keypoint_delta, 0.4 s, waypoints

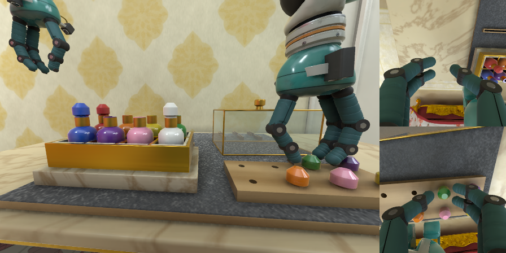R 185 67 188, 9 100 -2, 99 -9 -8, 28, tips 0 -22 146, 12 24 146, -12 22 146. L -339 -102 314, 1 100 1, 100 -1 -9, 22, tips 0 20 145, 12 -19 146, -12 -19 147. Base. Head 5 8. Camera 918, 0 14 99, 100 0 0

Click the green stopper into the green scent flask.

R500506499514499499486501501t500508500i500494500m500493500 L500500500505500499496500500t500499500i500499500m500500500 B500500500 E499500
